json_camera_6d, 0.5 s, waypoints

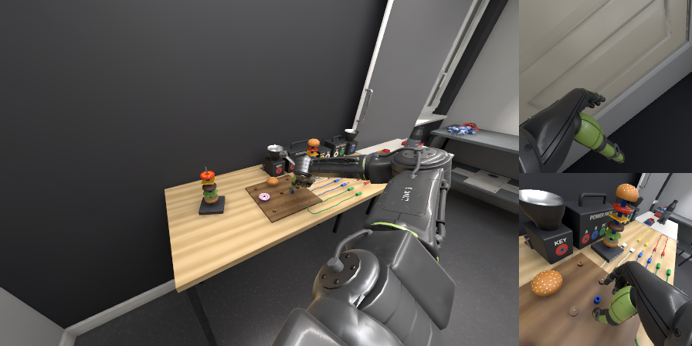R 165 61 802, -25 66 70, 68 -39 62, 33, tips 15 14 124, 15 80 126, 6 43 74, -10 40 66, -22 39 59. L -518 57 -8, -58 -52 63, 79 -17 58, 96, tips 15 12 123, 21 -106 124, 4 -106 125, -13 -107 122, -28 -104 102. Base. Head -50 31. Camera 520, 0 -86 -52
{"right": {"position": [0.165, 0.061, 0.802], "rotation": [-0.684, -0.637, 0.354, 0.683, -0.391, 0.617], "gripper": 0.033, "thumb": [0.015, 0.014, 0.124], "index": [0.015, 0.080, 0.126], "middle": [0.006, 0.043, 0.074], "ring": [-0.010, 0.040, 0.066], "little": [-0.022, 0.039, 0.059]}, "left": {"position": [-0.518, 0.057, -0.008], "rotation": [0.196, -0.836, -0.513, 0.793, -0.172, 0.584], "gripper": 0.096, "thumb": [0.015, 0.012, 0.123], "index": [0.021, -0.106, 0.124], "middle": [0.004, -0.106, 0.125], "ring": [-0.013, -0.107, 0.122], "little": [-0.028, -0.104, 0.102]}, "base": [0.000, 0.000, 0.000], "head": [-0.877, 0.543]}

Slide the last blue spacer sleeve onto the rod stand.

{"right": {"position": [0.162, 0.073, 0.813], "rotation": [-0.684, -0.638, 0.353, 0.683, -0.392, 0.617], "gripper": 0.021, "thumb": [0.015, 0.021, 0.124], "index": [0.015, 0.069, 0.126], "middle": [0.006, 0.043, 0.074], "ring": [-0.010, 0.040, 0.066], "little": [-0.021, 0.039, 0.059]}, "left": {"position": [-0.518, 0.057, -0.008], "rotation": [0.196, -0.835, -0.514, 0.793, -0.173, 0.584], "gripper": 0.096, "thumb": [0.015, 0.012, 0.123], "index": [0.021, -0.106, 0.124], "middle": [0.004, -0.106, 0.125], "ring": [-0.013, -0.107, 0.122], "little": [-0.028, -0.104, 0.102]}, "base": [0.000, 0.000, 0.000], "head": [-0.875, 0.544]}
